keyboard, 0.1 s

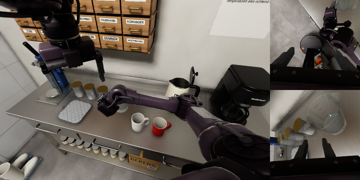R -153 520 476, -18 65 74, 74 58 -33, 38. L -156 216 272, 0 100 0, 86 0 51, 110. Camera 685, 0 67 74, 100 0 0

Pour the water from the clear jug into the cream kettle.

R> a12 f6 w5 i2 q1 l6
